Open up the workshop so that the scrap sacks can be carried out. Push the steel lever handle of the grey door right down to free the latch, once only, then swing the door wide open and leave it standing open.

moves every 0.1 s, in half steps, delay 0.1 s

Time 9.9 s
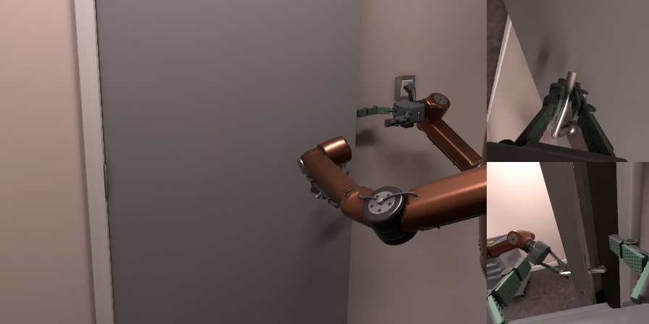C515 R604600744409507458458496591138e710653726 L565651710499566575439441552014e584623579

L508482423481518534500
L506482421481518534500
L507482415483518534500e475472440
L505480411483520534500e479472436
R500500498 L506480399485520533500
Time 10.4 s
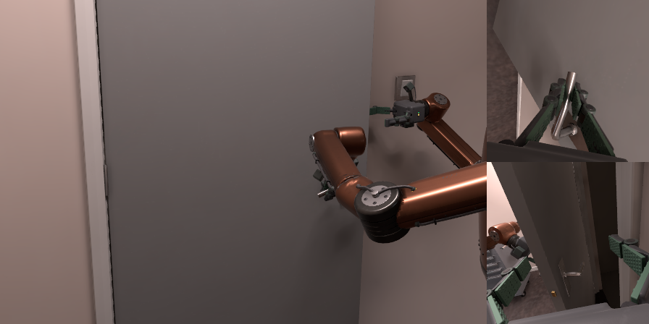C515 R605600744409507458458496591138e710653726 L565645691489574567466434567014e576616564

L503482389484522531500
L502488379486522521500
L500494374489522513500
L496498372491522509500
L492498372493522509500
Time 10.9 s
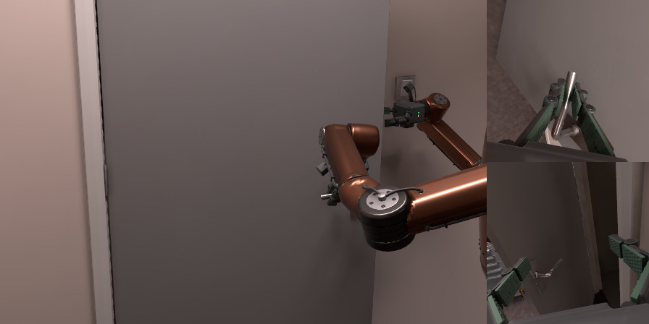C515 R605600744409507458458496591138e710653726 L565641665485576563494435576014e573611541

L486498375493520509500
L482498375495520508500
L478500375495518506500
L474502376495518506500
L470502376496518504500
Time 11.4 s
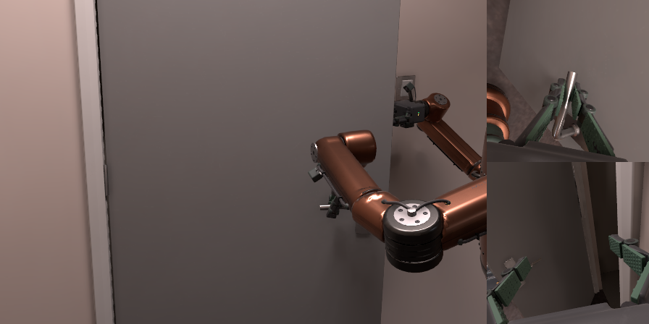C515 R605600744409507458458496591138e710653726 L560640636492577563513438577014e578609513

L466502378496518504500
L460502381498516504500
L456502383498516504500
L452502383498516504500
L449502386498516504500
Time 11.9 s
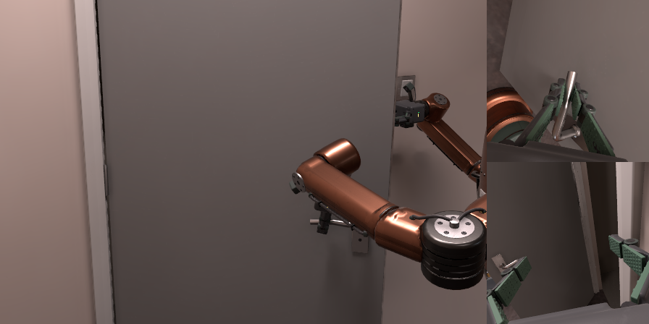C515 R604600744409507458458496591138e710653726 L550640608500577564527438574014e589607491

L445502388500514506500
L441502390500514506500
L437502393500514506500
L433502395501512508500
L434502403501510508500
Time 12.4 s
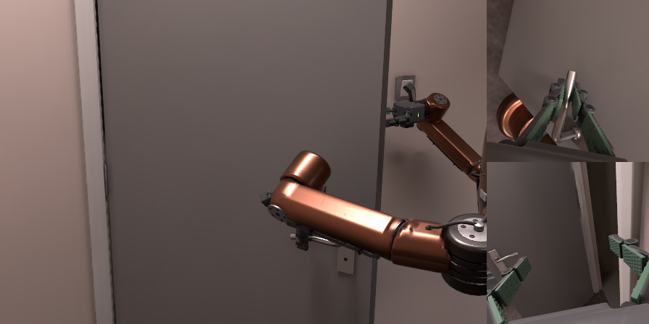C515 R604600744409507458458496591138e710653726 L536640583508576565540438567014e595606483

L437500413503508508500
L444500424503508508500
L451500436503506508500
L457500445500504506500
L464500455500502506500
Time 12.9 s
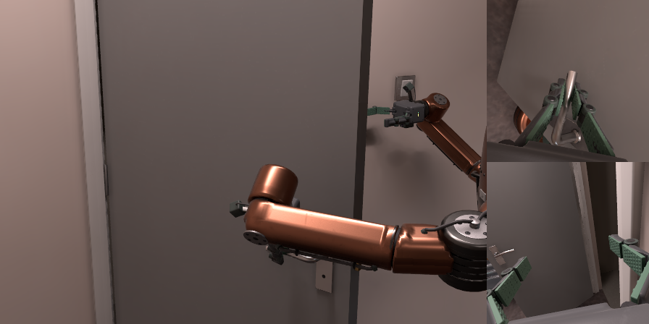C515 R604600744409507458458496591138e710653726 L521640565510574566550439561014e594605485

L471500464500502504500
L480498472500500504500
L490498481
hold
L502498494
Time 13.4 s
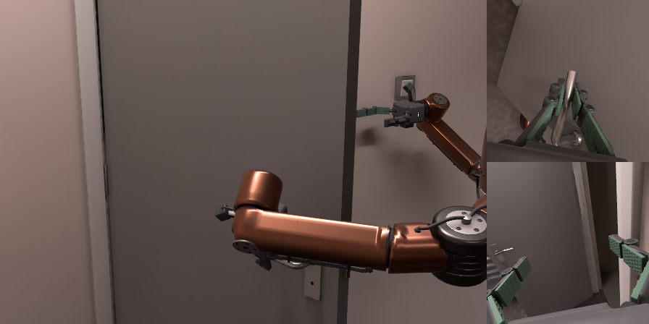C515 R604600744409507458458496591138e710653726 L515640559510574567553439559014e591604487

hold
hold
L501498492500498500530
L501494490
L501488484
L502480480
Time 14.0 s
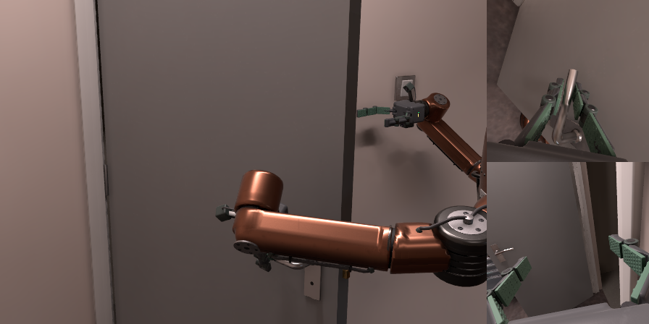C515 R604600744409507458458496591138e710653726 L516639558509574567553439560023e591604487

L505470467498498502500
L514458453496498504500
L527448434496496506500
L540442423497496508500
L554440417495496510500
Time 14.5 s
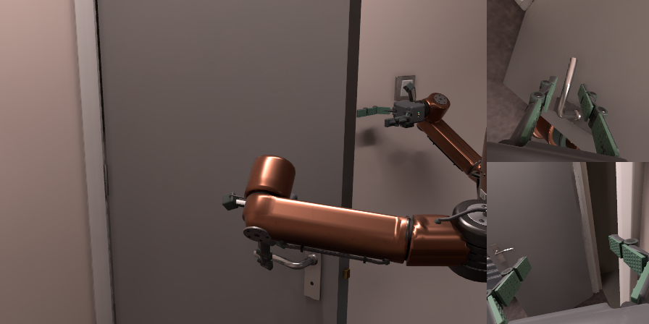C515 R605600744409507458458496591138e710653726 L519631547505575566553442562044e596599481

L566438420493496511500
L577444430491494513500
L581448439489494513500
L573458458489496511500
L561468479491498509500
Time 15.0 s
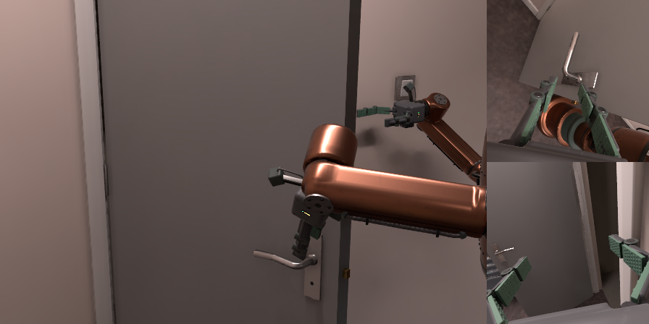C515 R605600744409507458458496591138e710653726 L535617530493580560556453569044e617583462

L550478492493500507500e561454479
L546482496495500506500e547494482
L550482494493498507500e541532481
L568474502489496513500e546558478
L588466517482496520500e552564478
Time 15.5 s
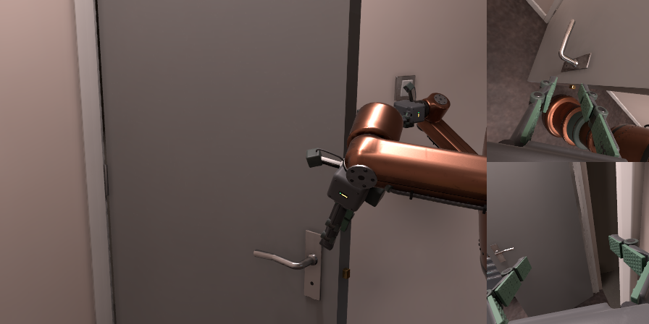C515 R605600744409507458458496591138e710653726 L547612528486583554557462573044e632575456

L597464538476494524500
R502500502 L597468558474494526500
L585474579472496526500
L570482595470498528500
L549486604468498529500
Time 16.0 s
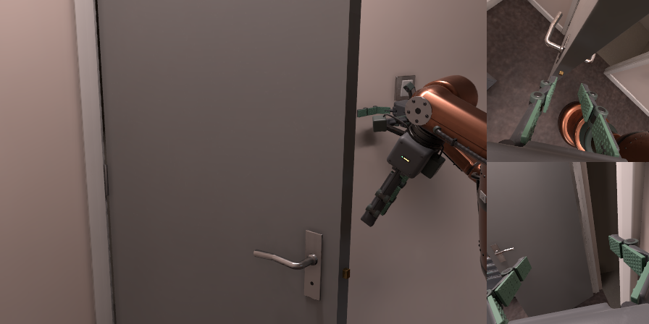C515 R605600744409507458458496591138e710653726 L569605539465587536559490580044e641583452

L529490608470498528500
L502492600472500526500
L477494590474502524500
L454496582478502520500e450324624
L436498573481502518500e446370625
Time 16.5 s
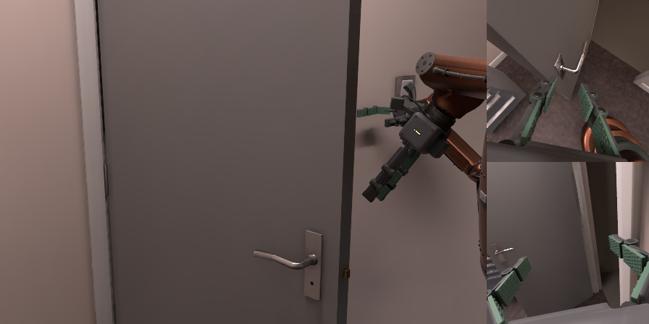C515 R605600744409507458458496591138e710653726 L571603563445582514556524579044e631543467

L427500560487502515500
R498500498 L431500540491502511500
L450498522496502506500
L473498508
hold
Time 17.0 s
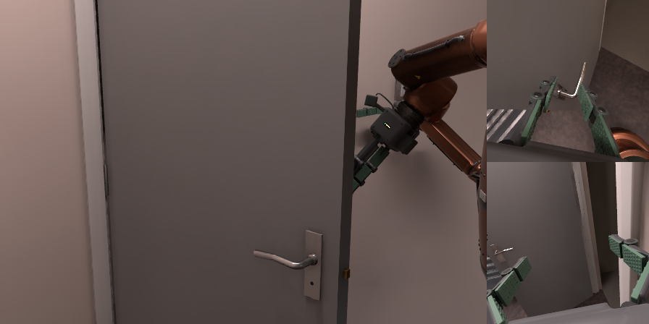C515 R604600744409507458458496591138e710653726 L558603574438578507554536576044e621522490

L496498498500500502500
hold
hold
L489498487
L480498474
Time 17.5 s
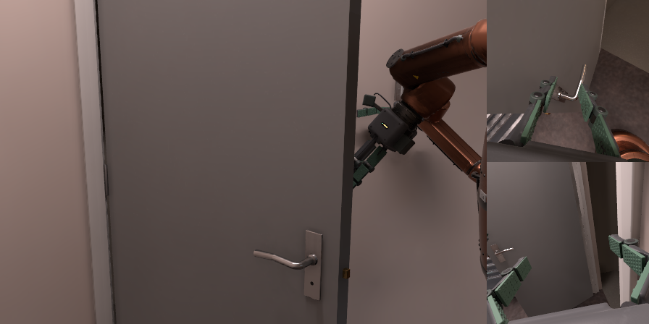C515 R604600744409507458458496591138e710653726 L557603574438578507554537576044e621522491

L471500464
L471500460500498500500
L464498455500494500500
L457496445500492500500
L446498432500492500500
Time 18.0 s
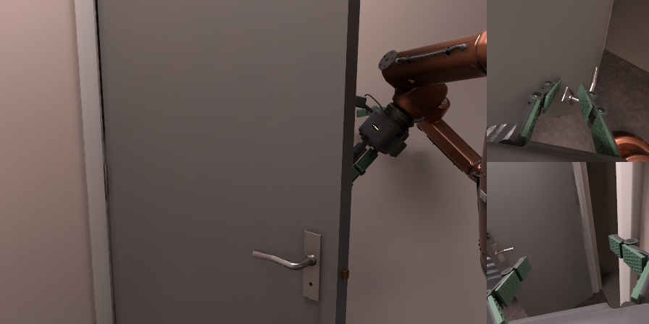C515 R605600744409507458458496591138e710653726 L550603565437578506552536577042e622527485

L435498421500490498500
L429498415500490498500
L425496418500490498500e500528476
R502500500 L428496426498490498500e497522484
L430496433498490500500
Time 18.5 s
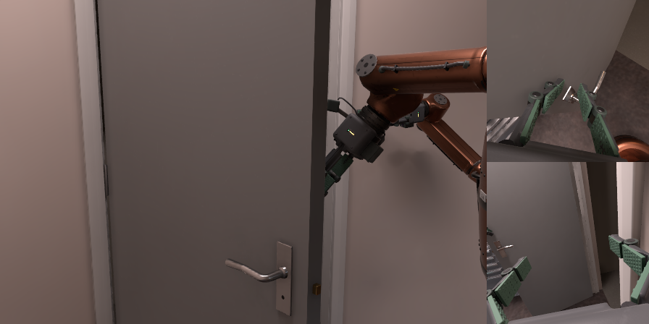C515 R604600744409507458458496591138e710653726 L534602548439579501548535581042e623534477

L435498441500490500500
L440496447500492500500
L446496452500492498500
L448496458500494498500
L455498466500494498500
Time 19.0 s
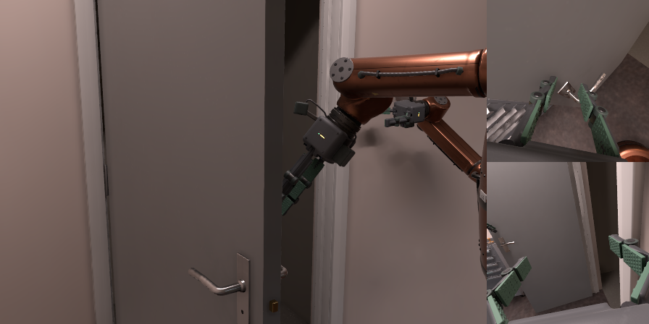C515 R605600744409507458458496591138e710653726 L519601534440580497542535584044e621535478

L460498471
L466498477500496500500
L472498480500496500500
L483498487
hold
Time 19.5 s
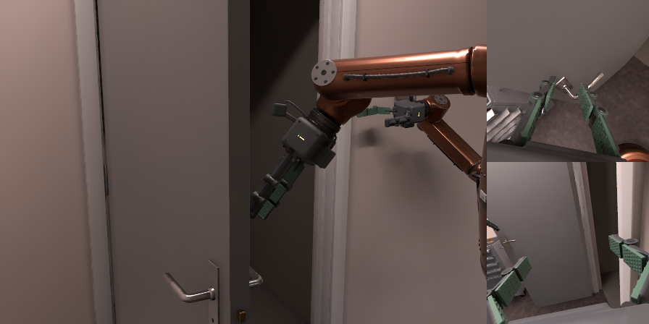C515 R605600744409507458458496591138e710653726 L510601528442581495540534585044e618534481

hold
hold
hold
hold
L500500502
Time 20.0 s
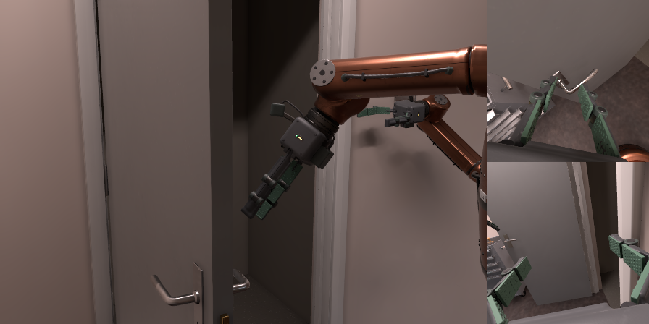C515 R605600744409507458458496591138e710653726 L509601528441581495540534585044e618534481

hold
hold
hold
L526502504500500500540
L553504508500500500540
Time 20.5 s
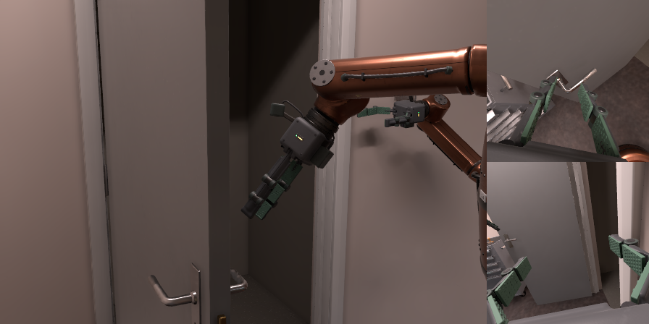C515 R605600744409507458458496591138e710653726 L509601528441581495540534585044e618534482

L583506513500500500540
L602506516500500500540
L612508521500500500540
L614508521500500498540
L608508519500500498540
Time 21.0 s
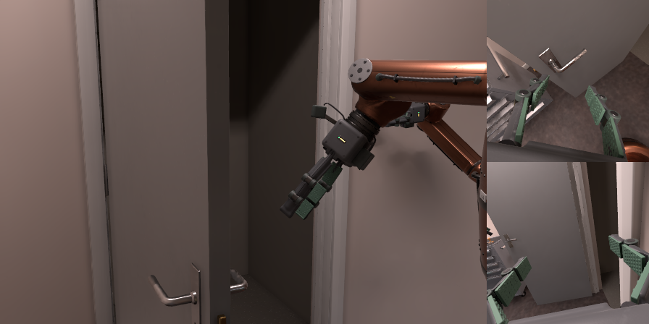C515 R605600744409507458458496591138e710653726 L531603532440580495540535585078e626540471

L598508516500500498540
L579508514500498498540
L559506509498498498538
L533502505
hold
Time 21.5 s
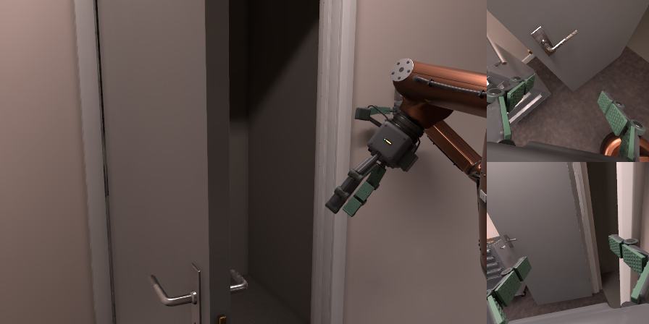C515 R605600744409507458458496591138e710653726 L550604535440580494539535585122e631551463

hold
hold
hold
hold
hold
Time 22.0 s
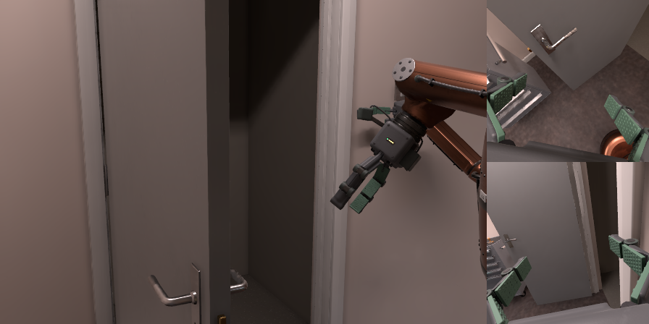C515 R605600744409507458458496591138e710653726 L551604535441580494539535585138e631551463

hold
hold
hold
L502500500
hold
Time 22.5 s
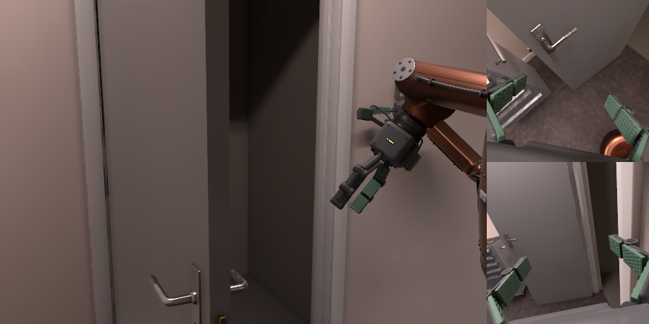C515 R605600744409507458458496591138e710653726 L551604535441580494539535585138e631551463

done
